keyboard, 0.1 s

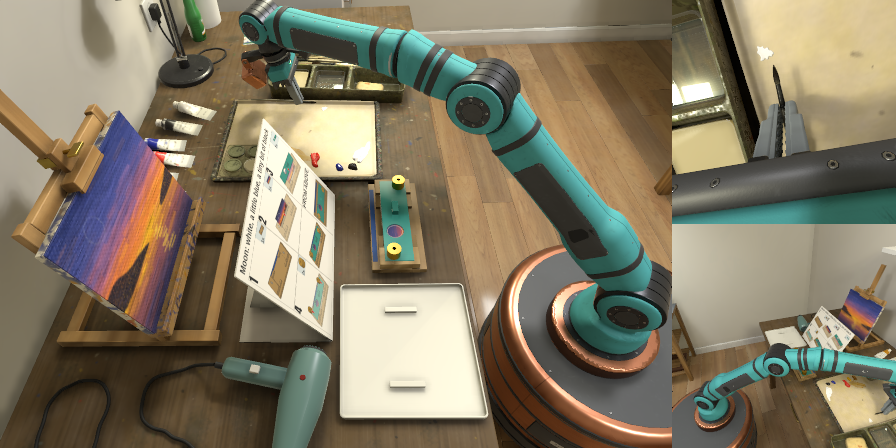R -131 719 1020, 29 96 -3, -12 0 -99, 6. Base. Camera 763, -3 78 62, 100 4 0

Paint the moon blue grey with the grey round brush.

> d8 r6 s12 j4 x6
